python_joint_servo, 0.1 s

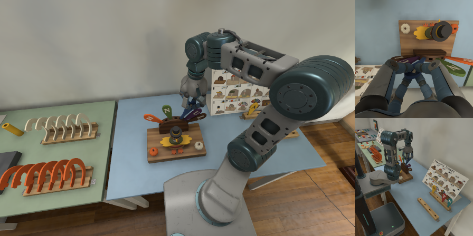R joints 44 -73 -7 113 -5 73 -12, 429 37 252, 0 3 -100, 70 71 2, 12, tips 0 -16 156, 16 0 157, 0 14 157, -15 0 156. Torso joints 580. Base. Head -7 54. Camera 12 154 742, 58 -8 -81, -13 -99 0
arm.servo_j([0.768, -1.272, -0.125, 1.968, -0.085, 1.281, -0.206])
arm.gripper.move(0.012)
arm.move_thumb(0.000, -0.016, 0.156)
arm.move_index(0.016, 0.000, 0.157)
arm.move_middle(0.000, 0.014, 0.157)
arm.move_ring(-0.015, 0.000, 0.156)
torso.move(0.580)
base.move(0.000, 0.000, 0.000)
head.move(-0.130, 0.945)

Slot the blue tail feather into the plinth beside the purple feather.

arm.servo_j([0.764, -1.276, -0.119, 1.981, -0.084, 1.261, -0.200])
arm.gripper.move(0.000)
arm.move_thumb(0.000, -0.009, 0.153)
arm.move_index(0.001, 0.000, 0.149)
arm.move_middle(0.002, -0.001, 0.149)
arm.move_ring(-0.002, 0.000, 0.150)
